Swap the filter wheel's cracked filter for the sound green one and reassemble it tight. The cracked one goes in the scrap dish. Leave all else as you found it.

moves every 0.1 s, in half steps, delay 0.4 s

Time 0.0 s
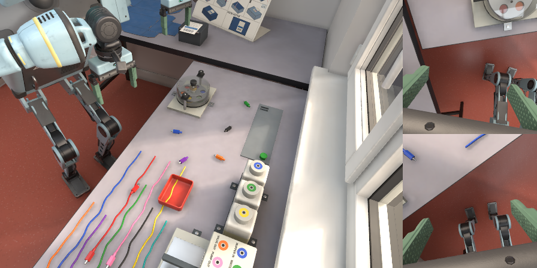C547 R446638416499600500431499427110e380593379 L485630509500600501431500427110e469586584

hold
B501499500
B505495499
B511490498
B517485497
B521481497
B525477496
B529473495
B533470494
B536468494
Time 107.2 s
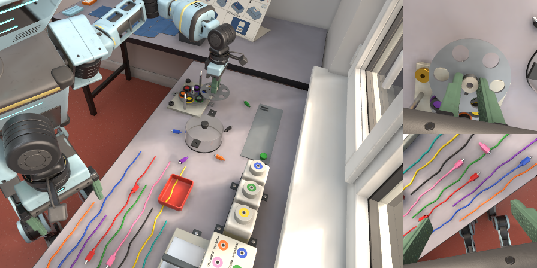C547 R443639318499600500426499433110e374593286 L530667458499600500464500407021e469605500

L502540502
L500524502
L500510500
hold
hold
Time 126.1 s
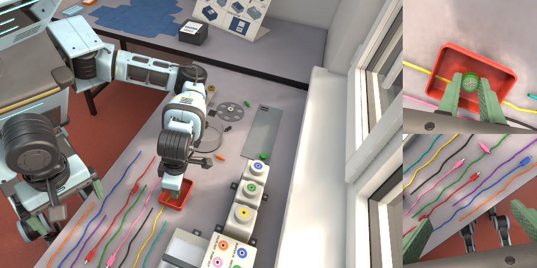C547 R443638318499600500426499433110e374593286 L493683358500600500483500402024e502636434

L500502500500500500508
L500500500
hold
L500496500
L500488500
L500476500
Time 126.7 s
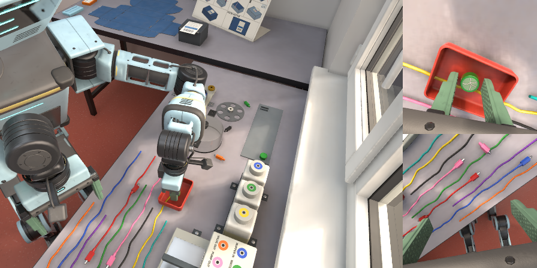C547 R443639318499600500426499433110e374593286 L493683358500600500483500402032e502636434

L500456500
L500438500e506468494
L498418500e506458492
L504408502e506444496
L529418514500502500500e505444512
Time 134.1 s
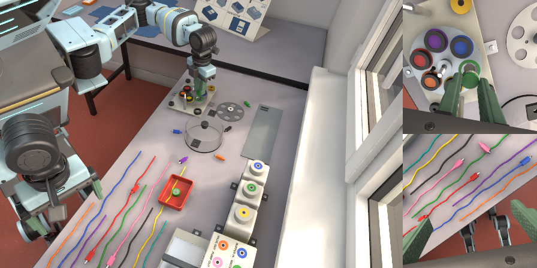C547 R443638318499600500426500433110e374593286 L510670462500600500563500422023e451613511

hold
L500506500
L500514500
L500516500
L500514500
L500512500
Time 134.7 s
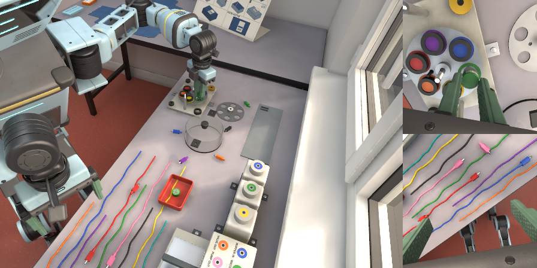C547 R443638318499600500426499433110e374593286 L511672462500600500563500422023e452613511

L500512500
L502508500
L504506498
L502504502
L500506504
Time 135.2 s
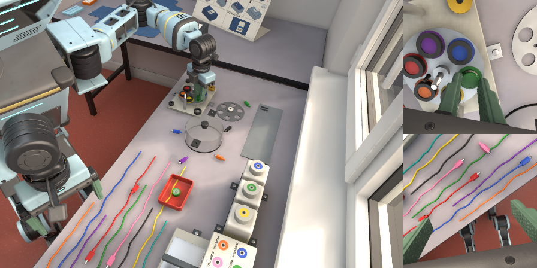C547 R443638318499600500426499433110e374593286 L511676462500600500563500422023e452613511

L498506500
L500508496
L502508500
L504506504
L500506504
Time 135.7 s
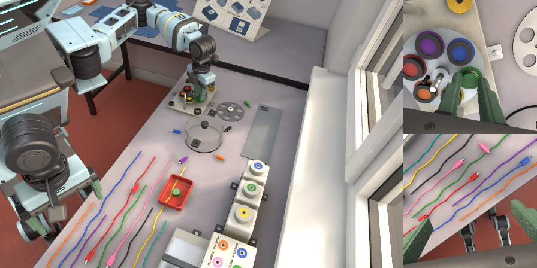C547 R443638317499600500426500433110e374593286 L511676462501600500563500422023e452613511

L496508502
L498508500
L500508500
hold
hold
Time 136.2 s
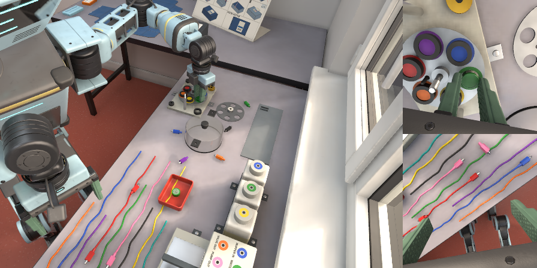C547 R443638317499600500426500433110e374593286 L511677462501600500563499422023e452613511

L500502500
L500496500
L500492500
L500492500
L500494500e498506502
L500494500
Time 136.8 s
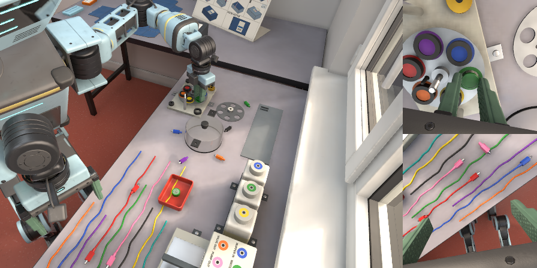C547 R443639318499600500426499433110e374593286 L511676462500600500563500422023e452613511

hold
hold
hold
L502500502
L502502502
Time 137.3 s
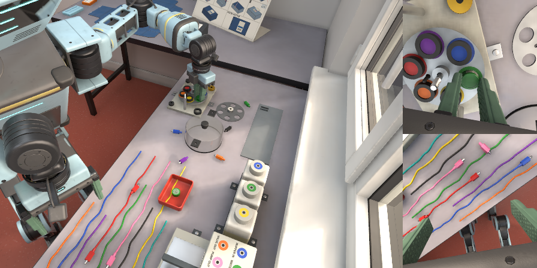C547 R443638318499600500426499433110e374593286 L511675462500600500563500422023e452613511

L504504502
L504506500
L502506502
L500504504
L498504502
L500506498
L502506500
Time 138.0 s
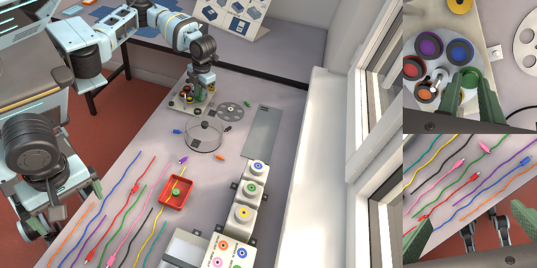C547 R443638318499600500426500433110e374593286 L511676462500600500563500422023e452613511

L504506502
L500508502
L496508502
L498508502
L500508500
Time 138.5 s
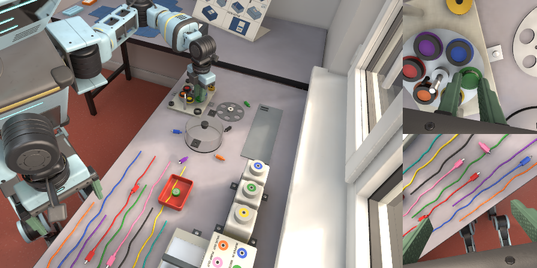C547 R443638318499600500426500433110e374593286 L511676462500600500563500422023e452613511

hold
hold
L500502502
L500496502
L500492500
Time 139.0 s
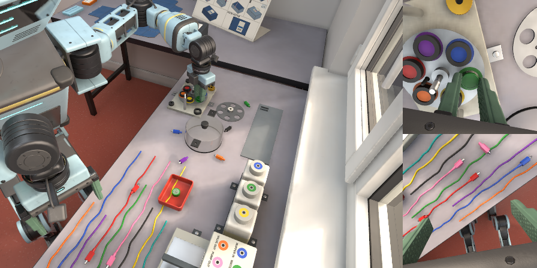C547 R443638318499600500426500433110e374593286 L511677462501600500563499422023e452613511

L500490500
L500492500
hold
hold
L500498502
L500502502
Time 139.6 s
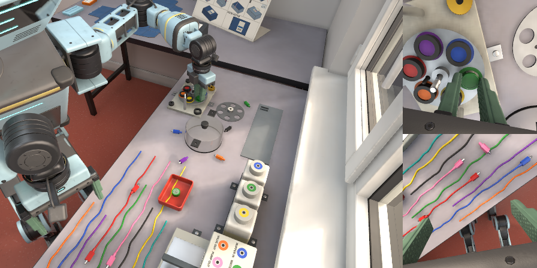C547 R443638318499600500426499433110e374593286 L511676462500600500563500422023e452613511

L500504502
L500506500
L500508500
L500506500
L500508500
hold
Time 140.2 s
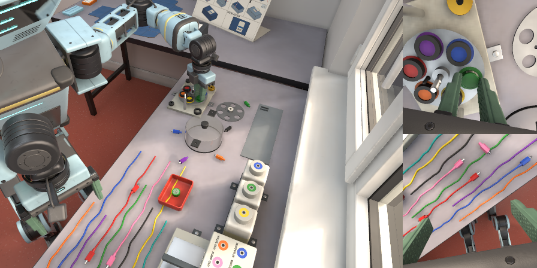C547 R443638318499600500426499433110e374593286 L511676462500600500563500422023e452613511

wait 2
L500502500
L500498502
L502498502
hold
L500498502
hold
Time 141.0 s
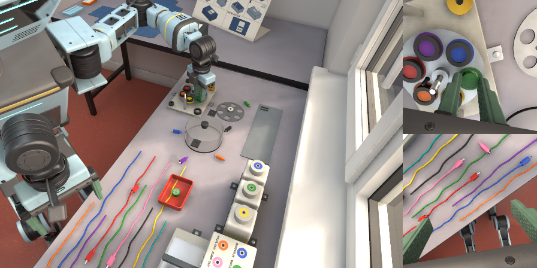C547 R443639318499600500426500433110e374593286 L511676462500600500563500422023e452613511

L500498500
L500500498
L502500500e502510500
L504500502e502508500
L500500502
L498500502
hold
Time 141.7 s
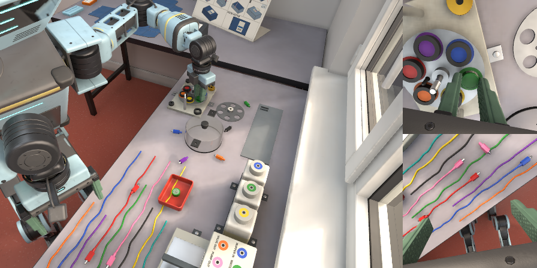C547 R443638318499600500426499433110e374593286 L511676462500600500563500422023e452613511

L500502500
L502504500
hold
hold
L500502502500500500510
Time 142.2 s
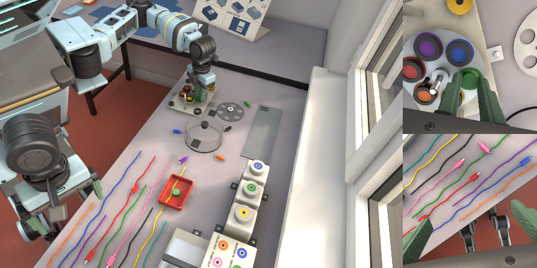C547 R443638318499600500426500433110e374593286 L511676462500600500563500422023e452613511

L500498502
L500488500
L500474498
L500458500
L500448494
L496458462e522504491
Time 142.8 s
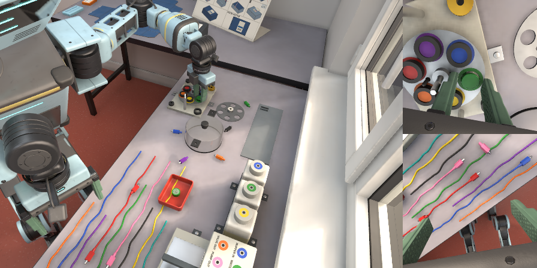C547 R443639318499600500426499433110e374593286 L511676463500600500563500422033e452613511

L494480430e539508484
L494512426e547506477
L495536442e537504482
L496540468e521502489
L499534490e508502496
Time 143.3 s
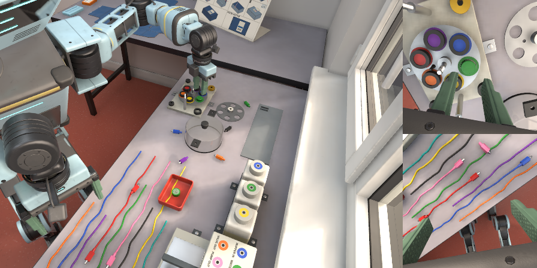C547 R443638318499600500426499433110e374593286 L510666457500600500563500422033e456613509

L500518500
L500506500
hold
hold
L500512502
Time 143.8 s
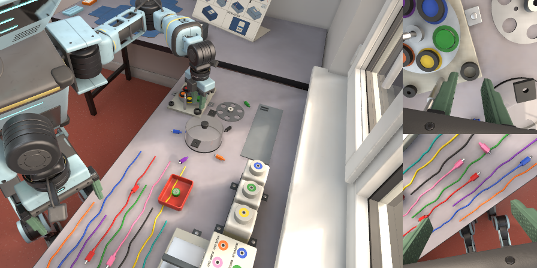C547 R443639318499600500426499433110e374593286 L509674447500600500563500422033e461614507

L500524502
L500526500
L500524500
L500520500
L500514500
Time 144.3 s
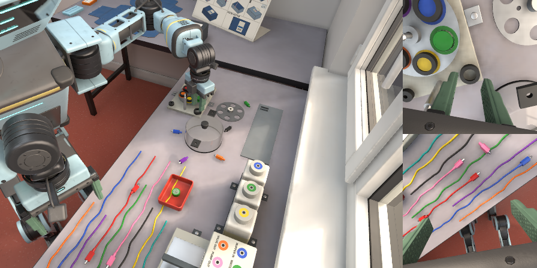C547 R443638318499600500426500433110e374593286 L509676447500600500563500422033e461614507

L500508500
L500504500
hold
hold
L500500500500500500492
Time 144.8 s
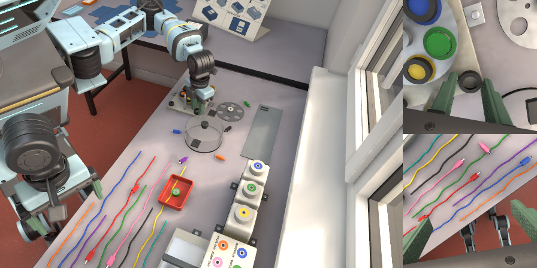C547 R443638318499600500426499433110e374593286 L509681447500600500563500422033e462613506

hold
hold
L500500500500500500492
hold
hold
L500488500
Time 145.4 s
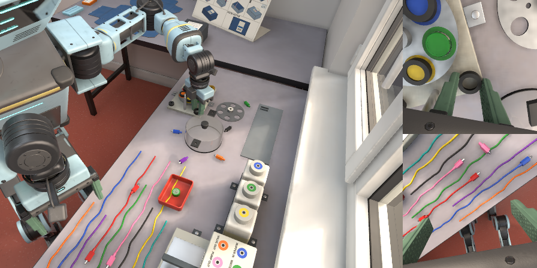C547 R443638318499600500426499433110e374593286 L509681447500600500563500422030e462613506

L500472500
L500452500500498500500
L500436506e492504504
L502440532500498500500e479504511
L505454560e463498518
L506482572500496502500e457496520
L505510564
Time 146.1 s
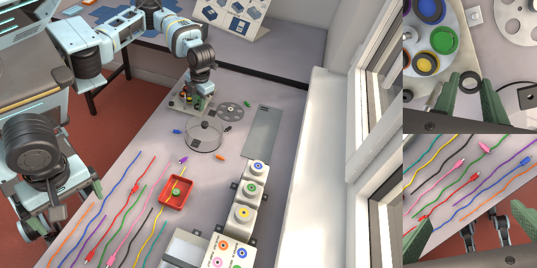C547 R443639318499600500426499433110e374593286 L509671447500600500564500423030e461613507

L504526540500498500500
L501528514
L500520500
L500510498
L500504500
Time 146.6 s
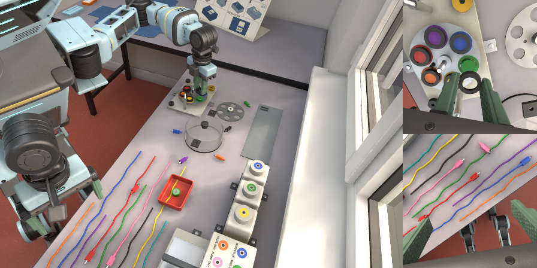C547 R443638318499600500426500433110e374593286 L511668462500600499566500424030e451613511

L500502500
hold
hold
L500508498
L500516498
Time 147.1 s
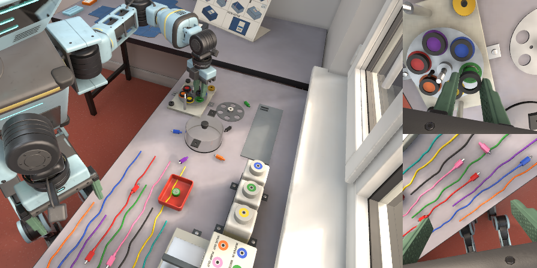C547 R443638318499600500426499433110e374593286 L511671462500600500566500424030e451613511

L502518498
L502518500
L500518500
L500516500
L500512500
L500508500
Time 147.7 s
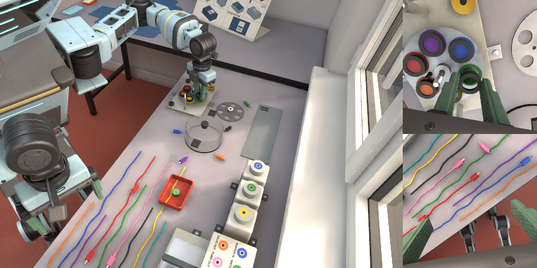C547 R443638318499600500426499433110e374593286 L511675462500600500566500424030e452613511

L500506500
hold
hold
L500506500502500500510
L500506500500500500505
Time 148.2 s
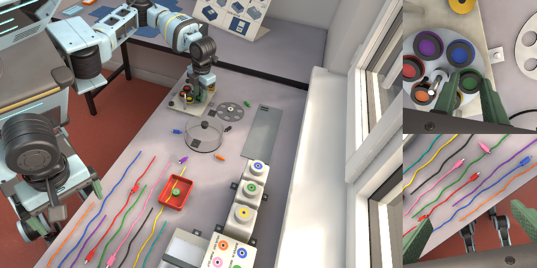C547 R443638318499600500426500433110e374593286 L511677462500600499566500424030e452613511

Le500506500
hold
L500494500
L500482500
L500464500500502500500
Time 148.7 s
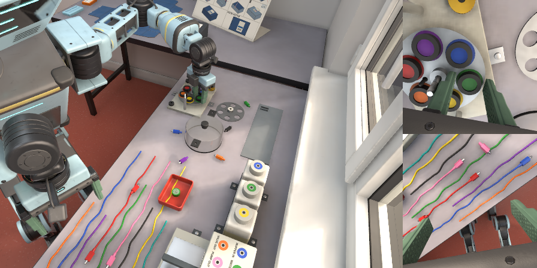C547 R443639318499600500426499433110e374593286 L511678462500600500566500425035e452613511

L500444500500510500500e496502502
L520446495500528500500
L555466483500552500500
L583492475502570500500
L593516471502576500500
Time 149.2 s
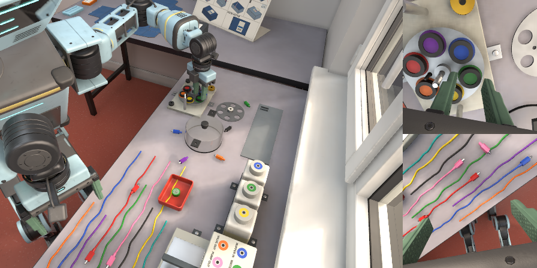C547 R443638318499600500426499433110e374593286 L511670462500600500563500422035e452613511

L591532473500578500500
L585540475500580500500
L567538480500570498500
L545530487500554498500
L524518495502534498500
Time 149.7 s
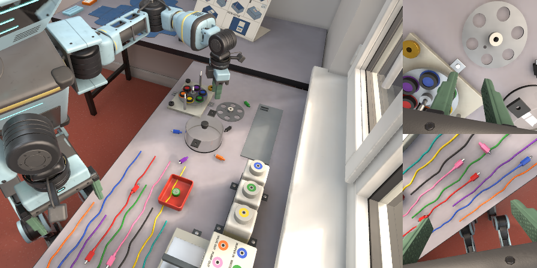C547 R443639318499600500426499433110e374593286 L531670456499600500506500400035e469615501

L508508498
hold
hold
hold
L500512502
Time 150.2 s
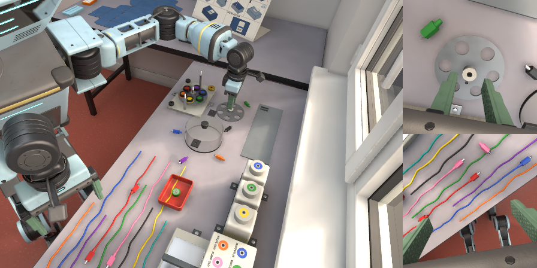C547 R443638318499600500426499433110e374593286 L542676453500600500464500407035e478617494

L500524502
L500526502
L500522500
L500518500
L500512500
L500508500
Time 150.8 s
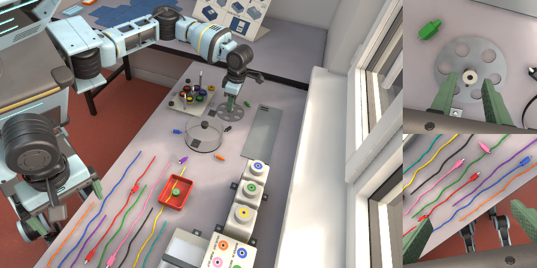C547 R443638318499600500426499433110e374593286 L542680453500600500464500407035e478617494

hold
L500502500
L500500500500500500465
L500500500
hold
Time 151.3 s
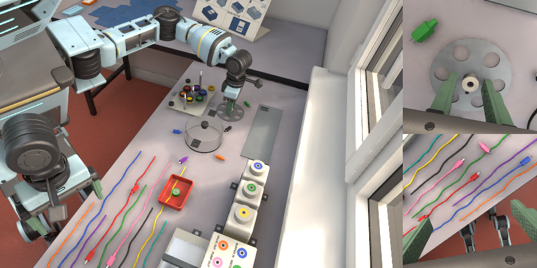C547 R443638318499600500426499433110e374593286 L542683453500600500464500407035e478617494

hold
hold
hold
L500488500e500506502
L498472500e496506504
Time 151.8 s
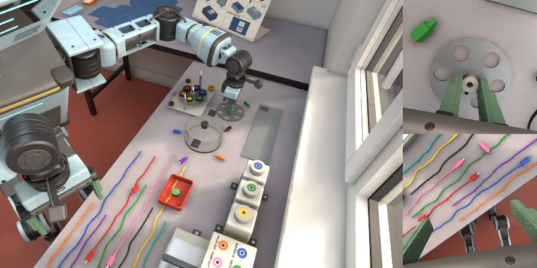C547 R443638318499600500426499433110e374593286 L542683453500600500464500407021e478617494

L490450505
L477436511
L453438521
L430448530
L416456537
L412462539498500502500e423496548
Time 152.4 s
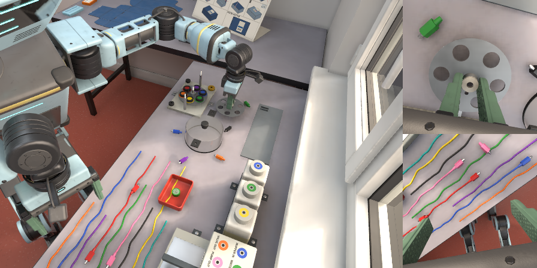C547 R443639318499600500426499433110e374593286 L540674454500600500464501407021e476617497

L410468539
L410474541
L420484536
L435498528e435500522
L465514516e463508512
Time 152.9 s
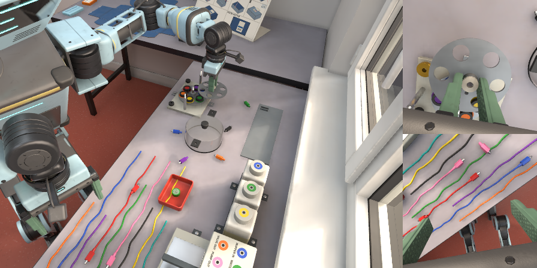C547 R443638318499600500426499433110e374593286 L518662464500600500464500407021e456614509

L490524505
L500520500
L500512500
L500504500
hold
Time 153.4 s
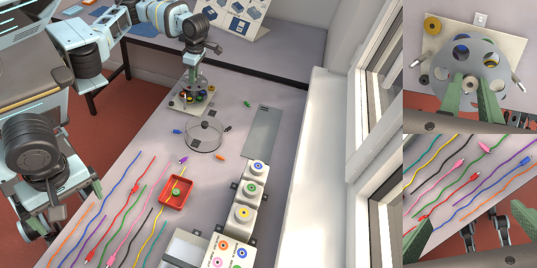C547 R443638318499600500426500433110e374593286 L504663470500600500464500407021e442614515

hold
L500508498
L500516498
L500520500
L500520500
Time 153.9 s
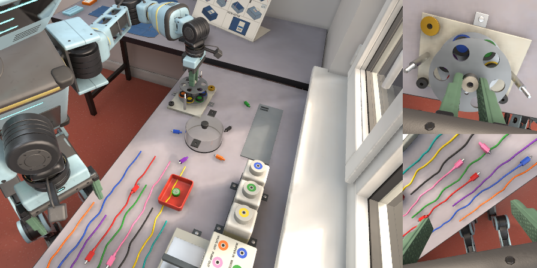C547 R443638318499600500426499433110e374593286 L504665470500600500464500407021e442614515

L500518500
L500516500
L500512500
L500508500
hold
